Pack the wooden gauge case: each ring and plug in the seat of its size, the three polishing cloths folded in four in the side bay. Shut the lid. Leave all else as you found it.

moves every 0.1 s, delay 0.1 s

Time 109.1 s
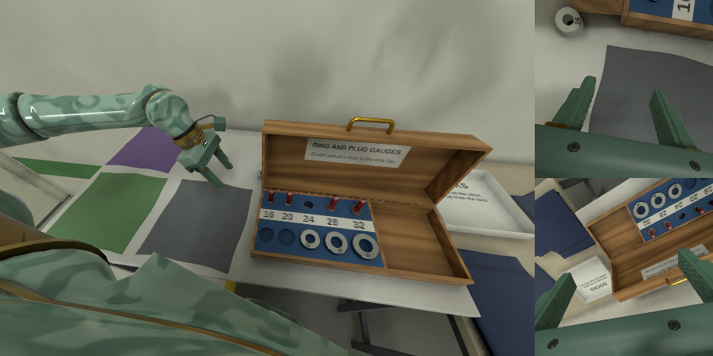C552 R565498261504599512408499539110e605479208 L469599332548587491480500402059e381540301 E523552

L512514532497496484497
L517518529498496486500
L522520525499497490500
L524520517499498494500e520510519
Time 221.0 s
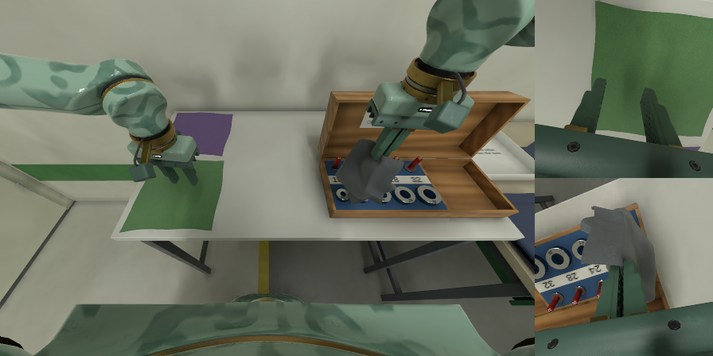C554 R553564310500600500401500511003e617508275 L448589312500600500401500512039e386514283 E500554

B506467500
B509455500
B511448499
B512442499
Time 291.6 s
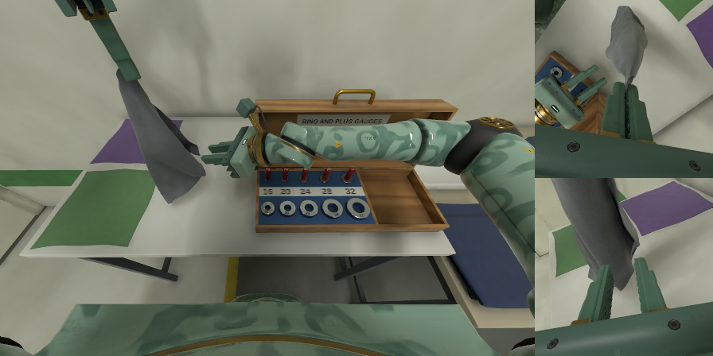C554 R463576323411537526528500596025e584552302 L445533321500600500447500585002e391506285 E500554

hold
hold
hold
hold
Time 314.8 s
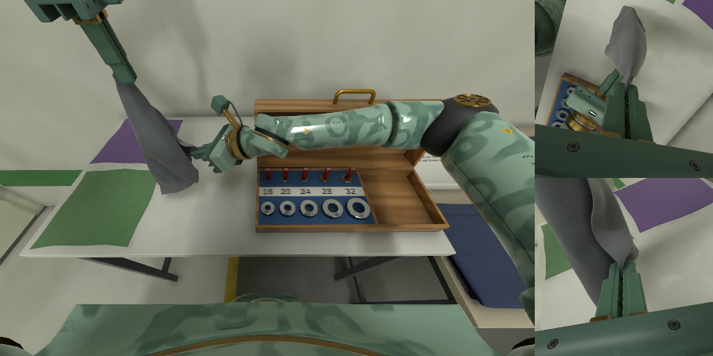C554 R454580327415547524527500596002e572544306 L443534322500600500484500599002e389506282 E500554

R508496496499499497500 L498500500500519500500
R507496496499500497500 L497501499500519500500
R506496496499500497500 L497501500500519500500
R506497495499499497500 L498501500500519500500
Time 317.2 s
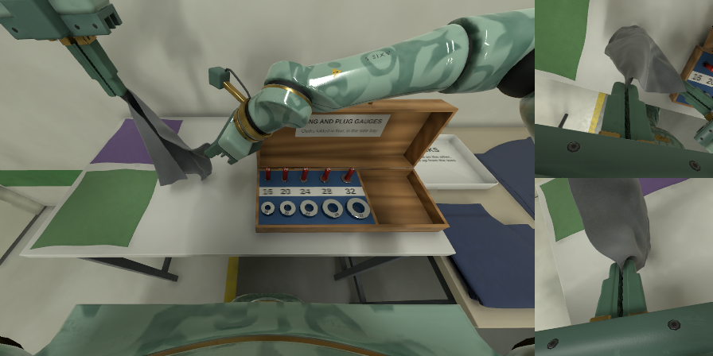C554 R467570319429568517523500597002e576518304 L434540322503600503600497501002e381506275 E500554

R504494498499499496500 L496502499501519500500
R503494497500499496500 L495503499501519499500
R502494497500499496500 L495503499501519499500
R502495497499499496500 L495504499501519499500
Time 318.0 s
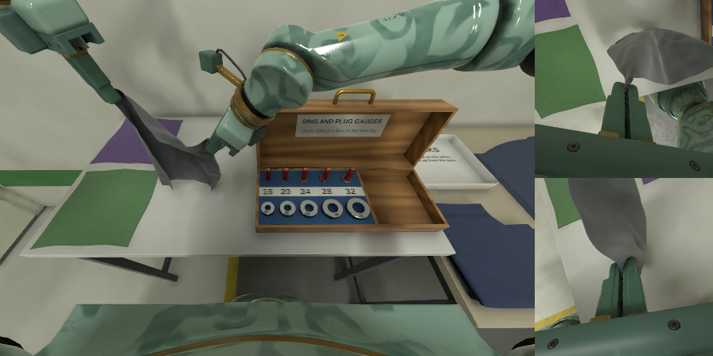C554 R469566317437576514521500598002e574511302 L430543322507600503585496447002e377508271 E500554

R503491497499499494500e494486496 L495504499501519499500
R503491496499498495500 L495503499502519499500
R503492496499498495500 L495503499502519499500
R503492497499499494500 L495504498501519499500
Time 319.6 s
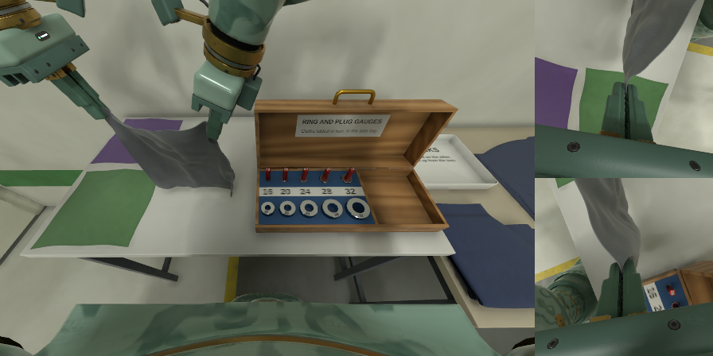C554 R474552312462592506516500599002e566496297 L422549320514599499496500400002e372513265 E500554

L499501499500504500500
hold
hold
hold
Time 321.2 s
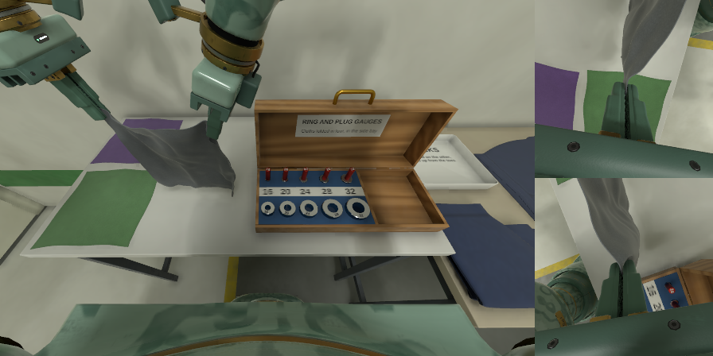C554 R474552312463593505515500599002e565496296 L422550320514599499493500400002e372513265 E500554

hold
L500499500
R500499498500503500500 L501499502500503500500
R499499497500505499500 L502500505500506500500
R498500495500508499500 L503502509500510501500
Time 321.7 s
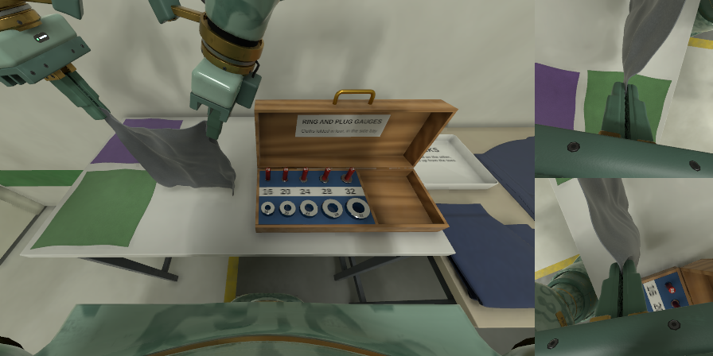C554 R474552312463593506518500598002e565495296 L422549321514599498490500401002e373513266 E500554

R497500493499511498500 L504502512501512501500
R497499492499512498500 L504502514501514501500
R497499492499513498500 L504502515501515501500
R497500492499513498500 L505502515501515502500
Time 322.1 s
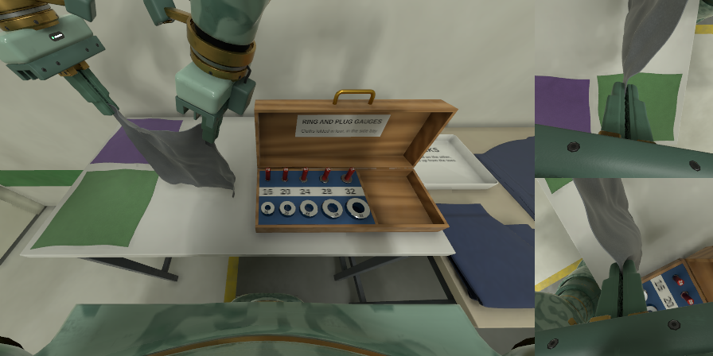C554 R473552309467594511533501594002e562491294 L423550327512599497471500404002e377511271 E500554

R498500492499513498500 L507502515501515502500
R498500492500514498500 L508501515501515501500
R499500493500514498500 L510501515501515501500
R500500494499514498500 L512502515501515501500
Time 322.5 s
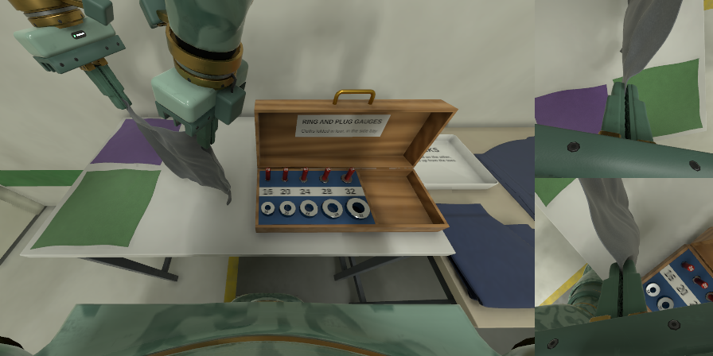C554 R472552306472595517551500586002e557487291 L426551333509599495451500413002e382509278 E500554

R502501495499515499500 L515503516501516501500
R503501495499515499500 L518502516501515501500
R504501495499515499500 L520501515501515501500
R505501495499515498500e494491491 L521501515501514501500
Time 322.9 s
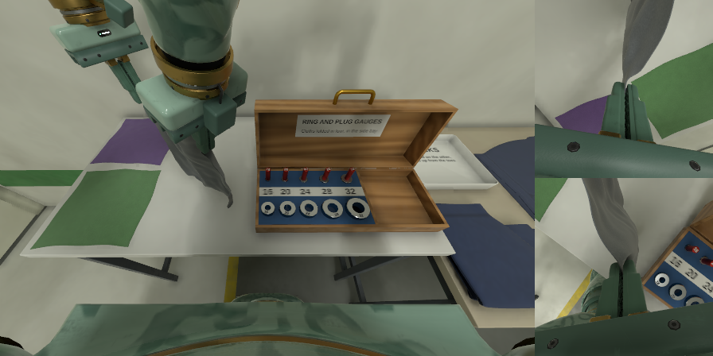C554 R472553304478595521569500573002e555484288 L433552340506600495433500426002e391507285 E500554

R505502496499514498500e494492492 L522502515501513500500
R505501498499513499500e497494494 L523502514501513500500
R505501498499512499500 L524501514501513500500
R505501498499511499500 L523501514501512501500
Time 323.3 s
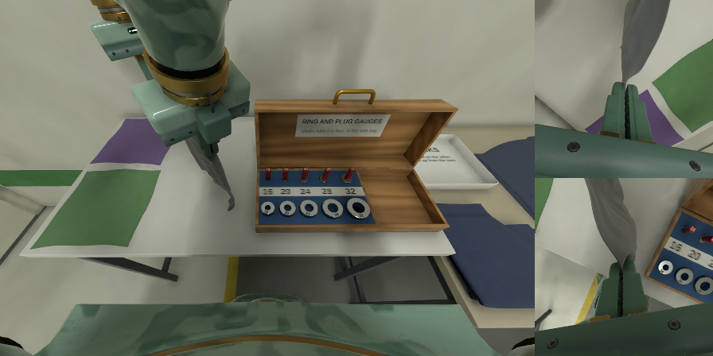C554 R475553303484596523582500557002e553482285 L442553347504600494419500441002e401506291 E500554

R505501498499511499500 L522501513501512501500
R504501498499509499500 L519501511501510500500
R503501498499507499500 L515501509501508500500
R502500498500506500500 L511501507501506500500
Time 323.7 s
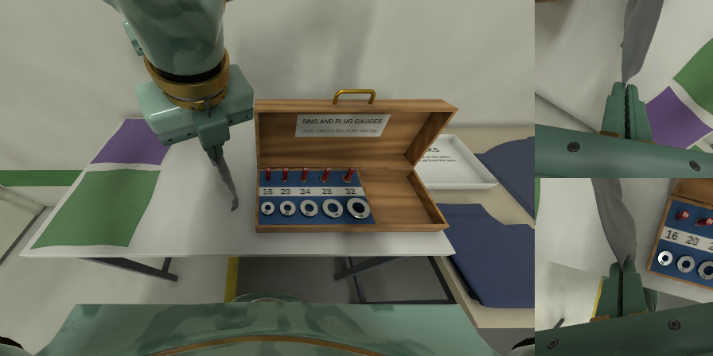C554 R476554302488596524589500545002e551481284 L451554352503600495411500455002e410506296 E500554

R502500499500504500500 L508500505501505500500
R501500499500502500500 L505499502
hold
hold
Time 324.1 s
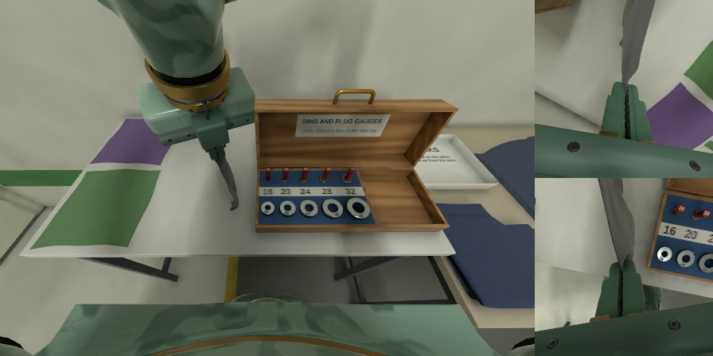C554 R477554302490597524592500540002e551480284 L454554354502600495408500460002e412506297 E500554

hold
hold
hold
hold
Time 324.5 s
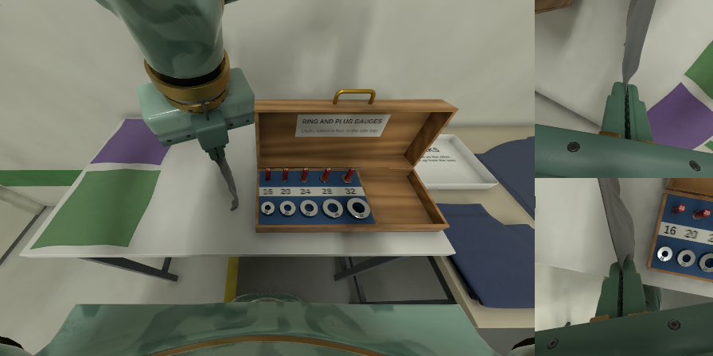C554 R477554302490597524592500540002e551480284 L454554354502600495408500460002e412506297 E500554

hold
hold
hold
hold
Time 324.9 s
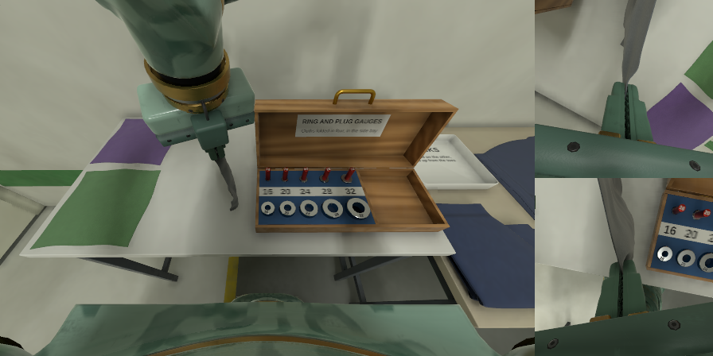C554 R477554302490597524592500540002e551480284 L454554354502600495408500460002e412506297 E500554

hold
hold
hold
hold
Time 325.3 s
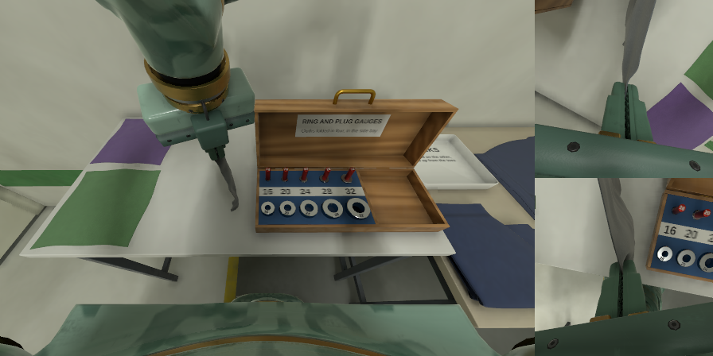C554 R477554302490597524592500540002e551480284 L454554354502600495408500460002e412506297 E500554

hold
R500503499 L499503499
R499506498 L498507499
R497510496 L496511499
R495513495 L494513499
R493514495 L492515497500500501500
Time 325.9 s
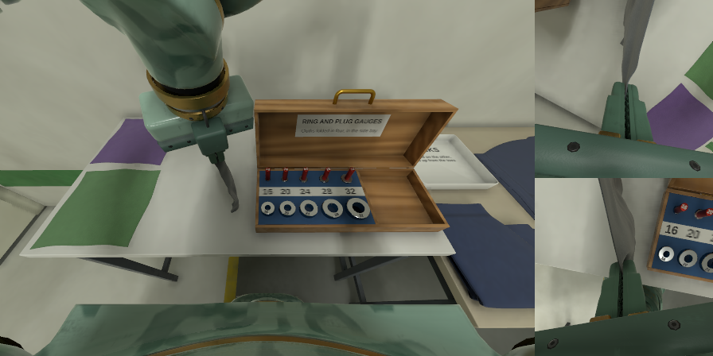C554 R476558301490597524592500540002e549482285 L453558354502600495408500460002e410508297 E500554

R492514494499500501500 L491515496
R490513494 L490513495499500501500
R489513493 L489513494
R488513493500500501500 L487513494499500501500
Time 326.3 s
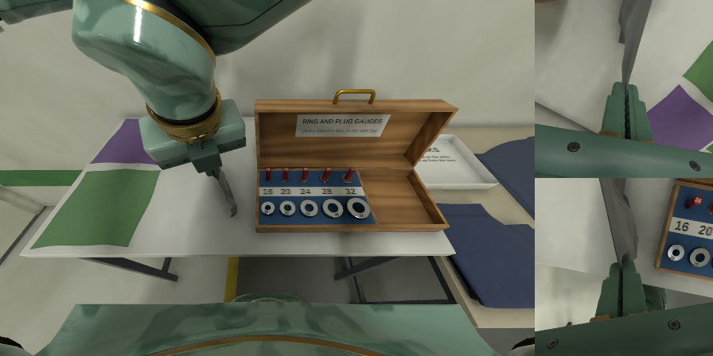C554 R472564299489597523592501540002e544484286 L449564352501600494409499460002e405511296 E500554

R488512494500500502500 L487512494
R488512494499500502500 L488511495500500502500
R488513494 L488512494
R488512494499500502500 L488513494499500502500
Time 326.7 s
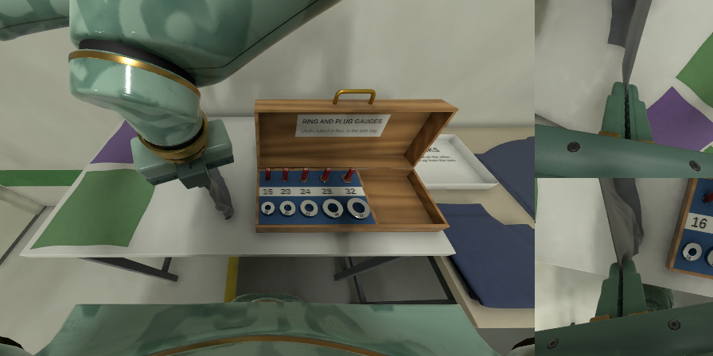C554 R467569296487597522592503540002e539487288 L443569350499600494409497460002e401513295 E500554

R488512494 L488513494
R489512494500500502500 L488512494499501502500
R488513493499500502500 L488512494499501502500
R488512493499500503500 L488512494499500502500
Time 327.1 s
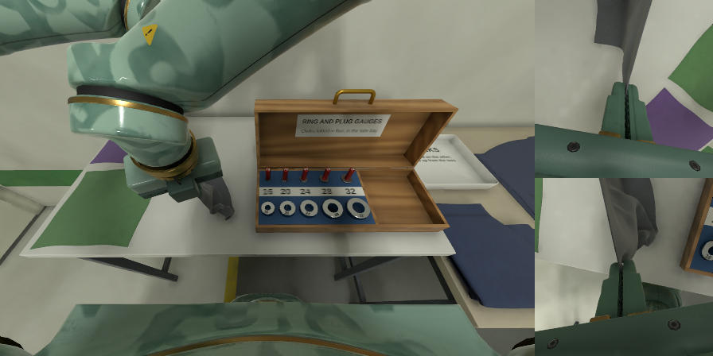C554 R462575294485596521592505540002e534491289 L438575348497600493408494460002e397516293 E500554

R488513494 L488513494499500502500
R488513494499500502500 L488512494499500502500
R488512494499500502500 L488512494499500502500
R489512494499500502500 L488512495499500502500
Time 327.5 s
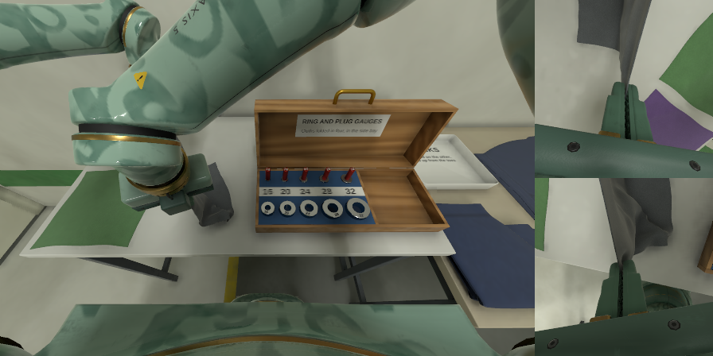C554 R456581292482596520591509540002e529495289 L433580345494599491409491460002e394518292 E500554

R488513494499500503500 L488513494499500503500
R488513494 L488513494
R488512494500500502500 L489512494500500502500
R488512494499500502500 L488512494499500502500
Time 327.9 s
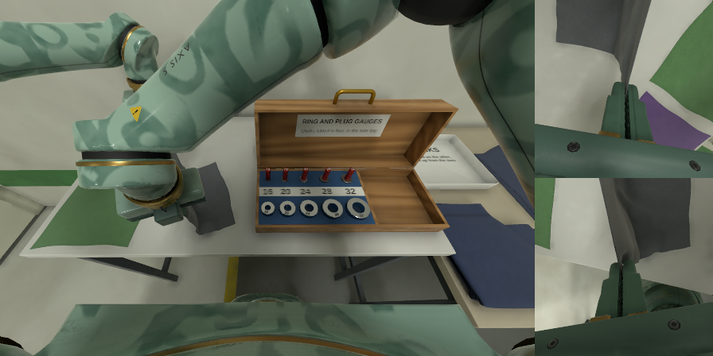C554 R451586290479596519591512540002e524499289 L428586343491599490409488460002e391520290 E500554

R488512493499500503500 L488513494499500502500
R488513493e492516504 L488513494499500502500
R488512494499500502500e496524510 L488512495500500502500
R488512494499500502500e498535515 L488512495499500502500
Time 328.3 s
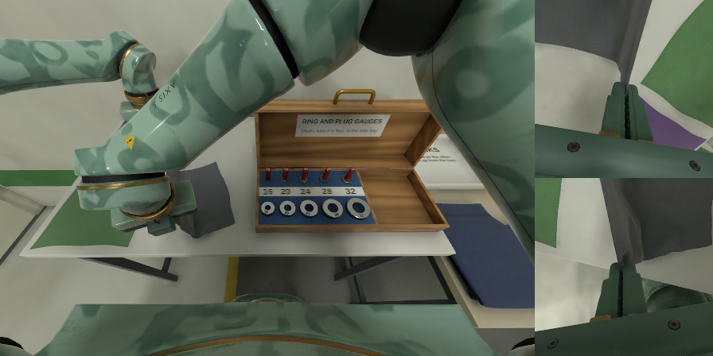C554 R446592287476596518591515540002e521506291 L423592341488599489410485460002e389522289 E500554

R488512494499500503500e500538516 L489512494499500503500
R489513494e501543514 L488513494
R489511494500500503500e500544511 L489512494499500502500
R490510494e499542507 L490510495
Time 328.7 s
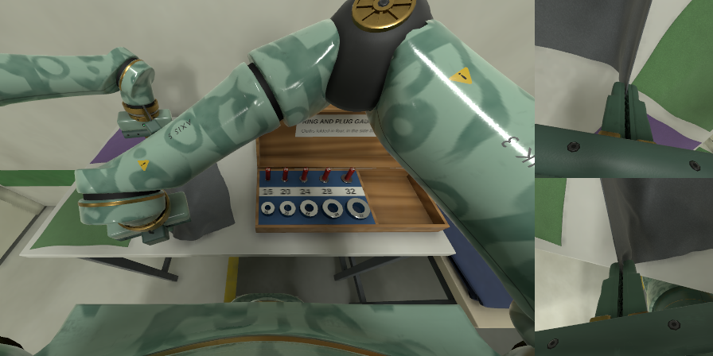C554 R441597285474595516590518539002e521524297 L418598339485598488410482460002e387525288 E500554

R492508496500500502500e499537504 L492508496500500502500
R494506497e501528502 L494505497
R496504497e499521500 L496504497500500501500
R498502498 L498502499
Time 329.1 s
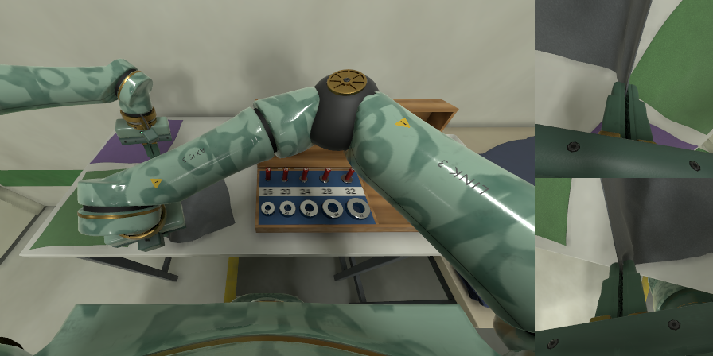C554 R438601284472595516590520539002e520537298 L414601337483598487411480460002e385526287 E500554

hold
hold
hold
hold
R503500500499500501500 L503500501499500501500
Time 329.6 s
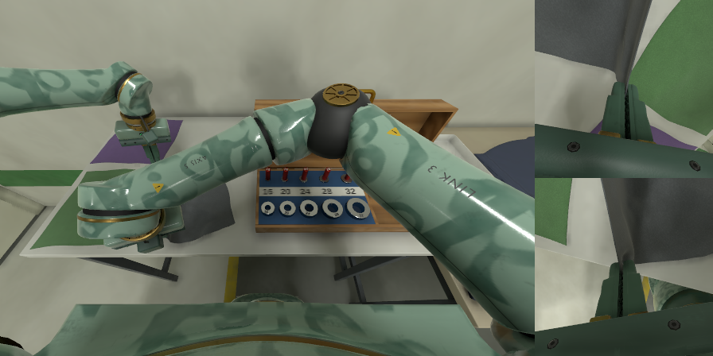C554 R438601284472595516590520539002e520537298 L414601337483598487411479460002e385526287 E500554

R506501501499500502500 L506501502
R509501503499500502500 L509501503499501502500
R511502504499500502500 L511501504499501503500
R512502504498500503500 L512502505499500503500
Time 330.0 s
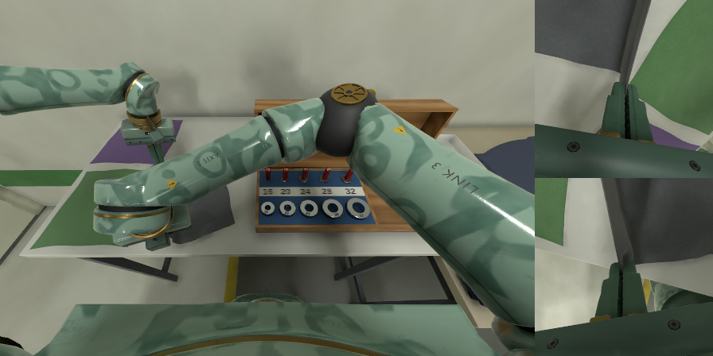C554 R441602285469594515589523539002e525538300 L417602338480597485411476461002e389526290 E500554

R513502505498500503500 L513502506499500503500
R513502506498500503500 L513502506499500503500
R513503505499500503500 L513502505499500503500
R513503504499500503500 L513503505499501503500
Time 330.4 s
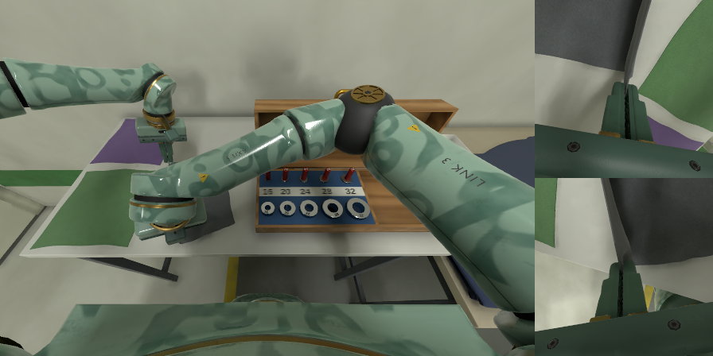C554 R446603287464593512588528539002e533541304 L423603341476596483412471462002e396526295 E500554

R514503505499500503500 L513503505499501503500
R514504505498500503500 L513503505500500503500
R513504505498500502500 L513503505500500503500
R512504504499500502500 L513504505499500503500
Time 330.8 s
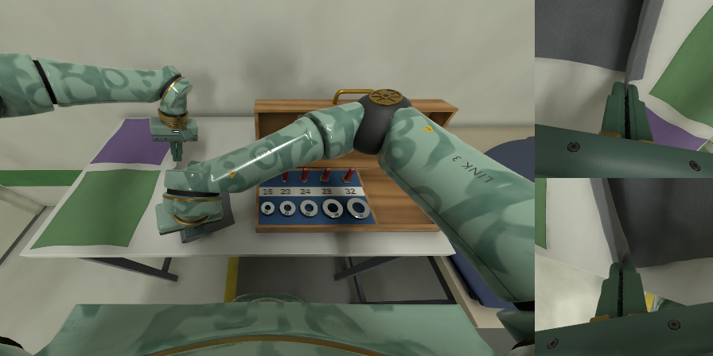C554 R452605290461591510586533538002e541543306 L428605343472594482413467462002e403527299 E500554

R513504505499501503500 L513504505499500502500
R513505505499501503500 L513504506499500502500
R513505505499500503500 L512504506499500503500
R513505504499499502500 L512505505
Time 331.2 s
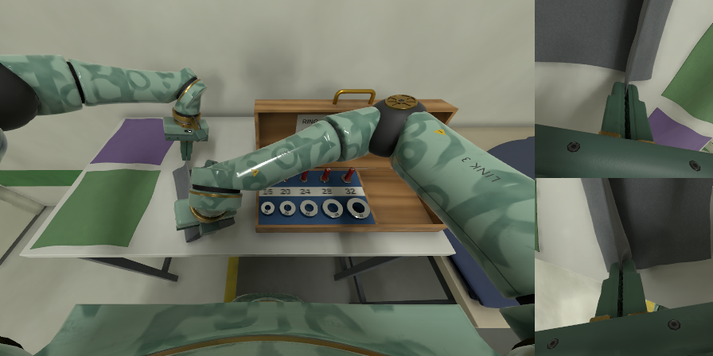C554 R457607292457590509585537537002e549546307 L434607346469593480415463463002e411529303 E500554

R513505505499500502500 L513505505500501502500
R512505505499500502500 L513505505500501503500
R512505505499500502500 L513505505
R512506505499500502500 L512506505499500502500
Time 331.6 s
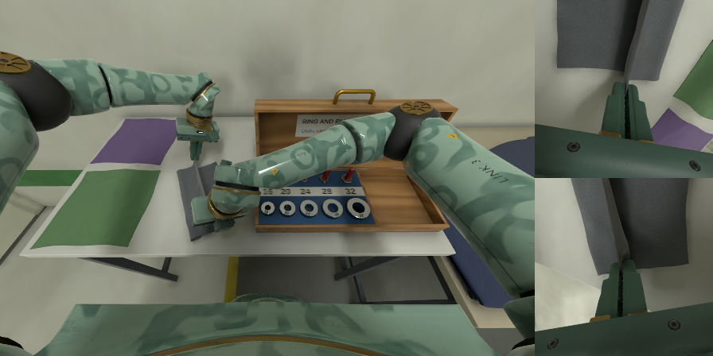C554 R463609295455589508584540537002e557549307 L439609348466592479416460464002e419532305 E500554

R512506504499500502500 L512506505
R512506504 L512506504500500501500
R512506504 L511506504500500501500
R510506503500500501500 L510505504
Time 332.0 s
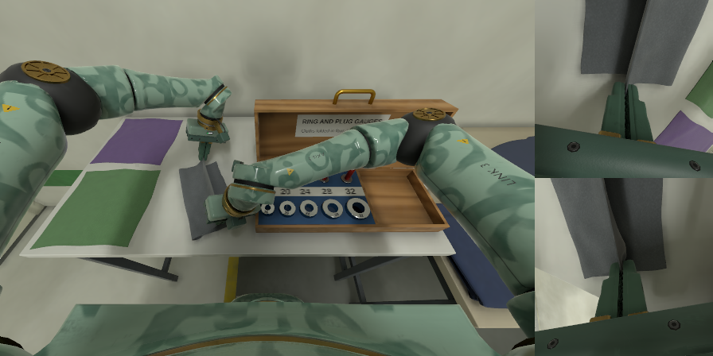C554 R468612297453588507583542536002e563551306 L444612350464591478416458464002e426535307 E500554

R508505503 L508505503
R506504502 L506504502
R504502502 L504502502500500501500
R502501500
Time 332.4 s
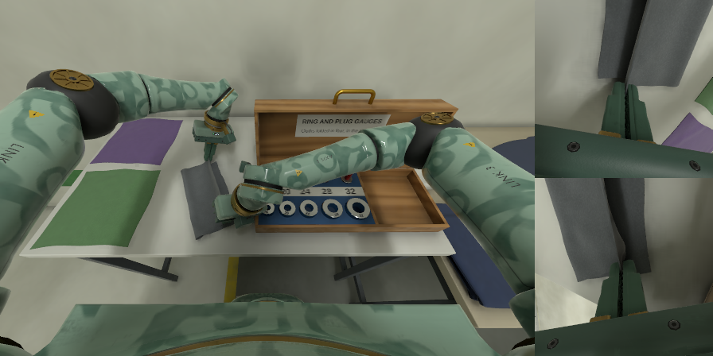C554 R470614298452588507583542536002e566553306 L447614351464590478417458464002e431537307 E500554

hold
hold
hold
R501499500500500500510 L501500500500500500510
R501500501500500500507 L501500500500500500507
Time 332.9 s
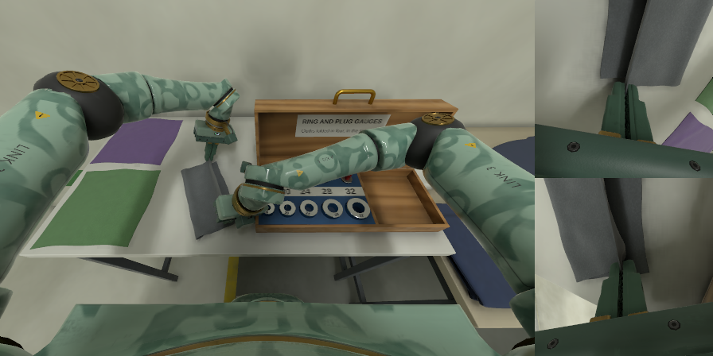C554 R471614298452588507583542536004e567553306 L447614352463590478417457464004e431538308 E500554

R501500501 L501501501501500500500
R502500501500500500507 L502501501501500500506
R502500501 L502500501
R502500501500500501507 L502500501500500500507
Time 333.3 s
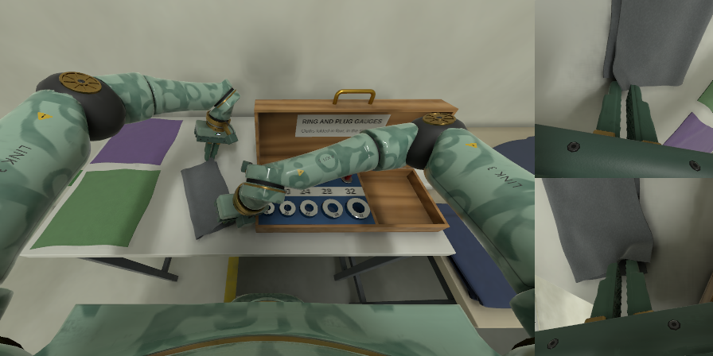C554 R471614298452588507583542536015e568553306 L448614352463591478417458464014e432538308 E500554

R502500501
R502499500500500500503 L502499500500500500504
hold
R501499500 L501499500
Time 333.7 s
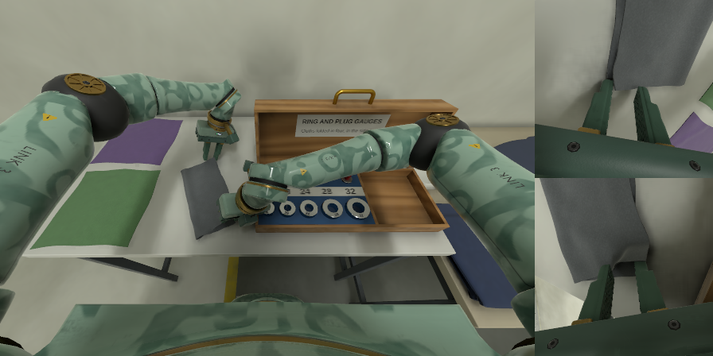C554 R472614299452587507583543536024e568553306 L449614353463591478417458464024e433538308 E500554

hold
R501500500
hold
R500499499500500500503
R500499500
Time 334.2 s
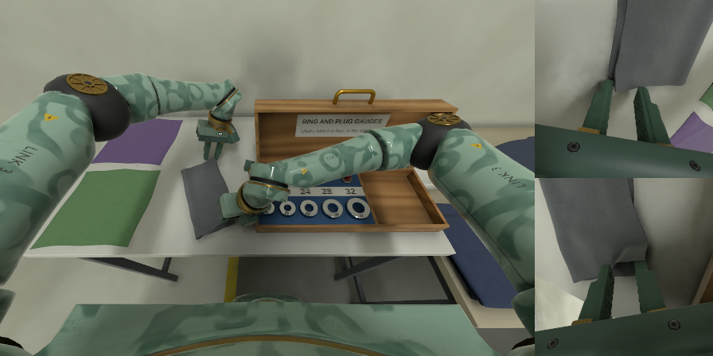C554 R472614299452587507583543536024e569553306 L449614353463591478417458464024e433538308 E500554

hold
hold
R500500499
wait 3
R502494500501500498500 L502493501501500498503
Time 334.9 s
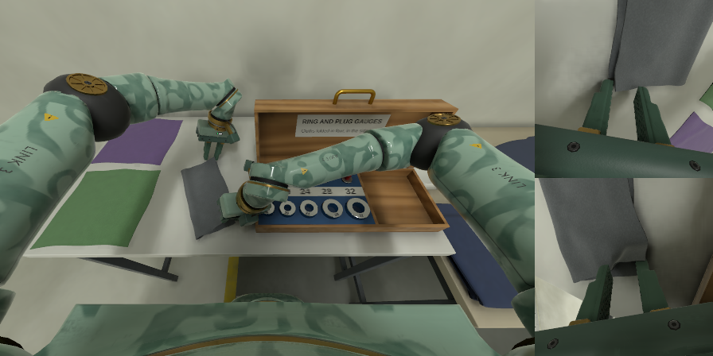C554 R472614299452587507583543536027e569553305 L449614353463591478417458464024e433538308 E500554

R504487500502500496504 L504487502502500496505
R506479501503498494500 L505480502503499494500
R507476502505495492506 L505477501503498493500
R504478504506491492500 L501480499502497493500
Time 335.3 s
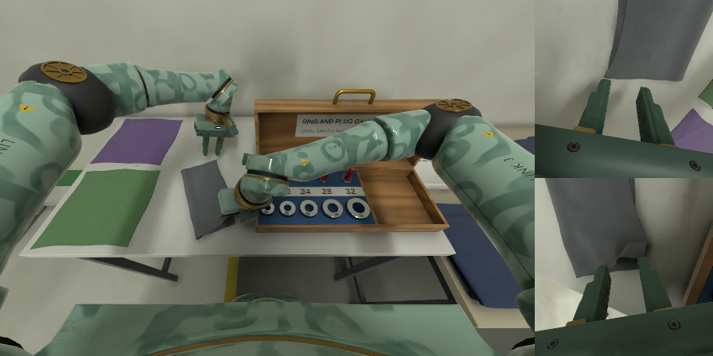C554 R475607300459591510585534541036e567544307 L451607354471594482414466461029e428533307 E500554

R500482504506488493505 L498486497501495494504
R498485504506486495500e489475501 L496491495500494494500
R497488504506485496504 L495493494500494495500
R497490504505485496500 L494494493500494496500
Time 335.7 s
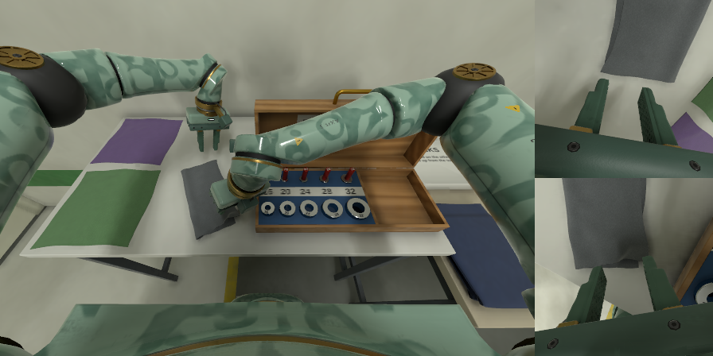C554 R474600302465593511577522560045e563533308 L449602352480596481415474454033e420530306 E500554

R497492504505486496500 L493496492500494496506
R498494503503490497500 L489495489500491495500
R498497501501495498500 L486494486500487493504
L484493484500485492500
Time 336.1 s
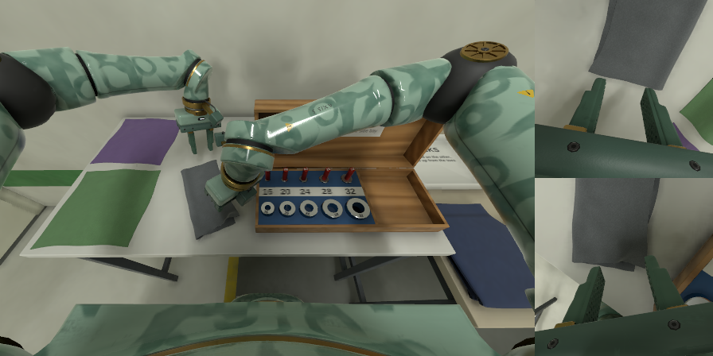C554 R473598303468594510568516571045e560530308 L445600348491597479420480443043e409529302 E500554

L483493484499486492504
L484493484499486491500
L484493484500485491504
L483493484500485492500
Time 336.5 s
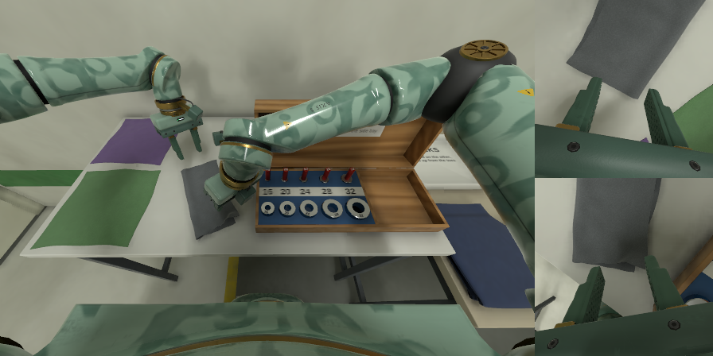C554 R473598303468594510568516571045e560530308 L438598341508597479433490427051e394530294 E500554

L483492484499485492504
R501499499501499500500 L484492484499485491500
R500498500501498500505 L485493486499486492500
R498496502503493499500 L489495489500490494500
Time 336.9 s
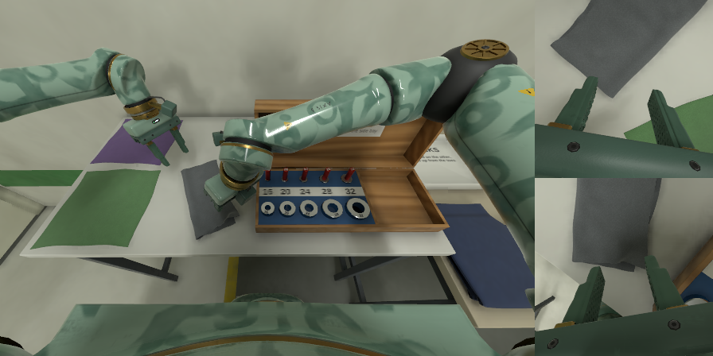C554 R473597303468594510567516572045e560529308 L431594335524596482449496414055e381532283 E500554

R496494504504487497510 L493496492500492496503
R496493505505484497500 L495497493500493496500
R495493506505484497504 L496498492499493496500
R495495506504484497500 L497498491499492496500
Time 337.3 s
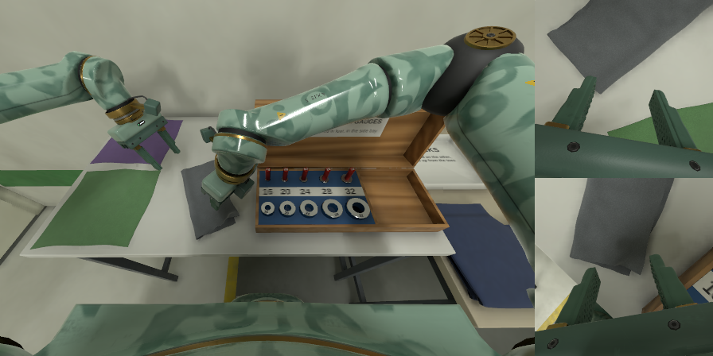C554 R471595305470595509551508586059e558526307 L428593332531594485459499409058e376533277 E500554

R495496507504484498504 L498499492500491496504
R494496508504483499500 L500500491500490495500
R494497508503483499503 L502500490500490495503
R494499509502484499500 L503500490500489495500
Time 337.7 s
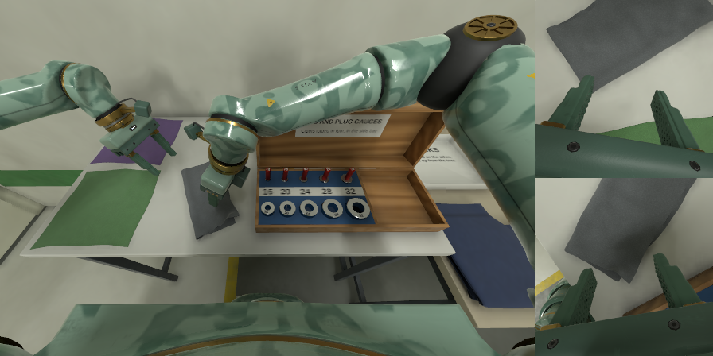C554 R469593308471595507528502596066e555524307 L428593328539591490472501404065e371536271 E500554

R494501510502484500503 L504501489500487495503
R493503511501484501500 L507502488500486495500
R493503511500484501503 L508504488500485494503
R494503511500485501500 L509504488501485494500
